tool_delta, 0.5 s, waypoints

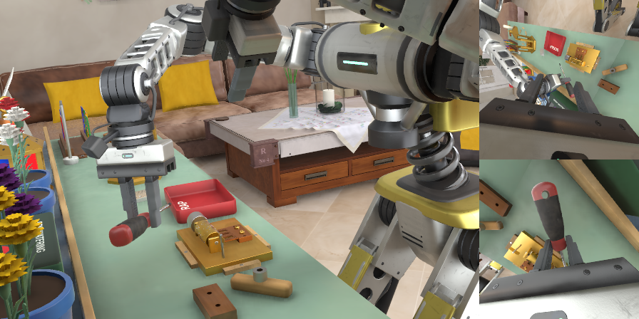R -175 304 790, 2 100 -7, -97 4 24, 26. L -21 79 710, -26 71 66, 26 70 -66, 59. Base. Camera 388, -2 27 96, 100 9 0

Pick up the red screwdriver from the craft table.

R448431432522554448474 L500499561 B500500500
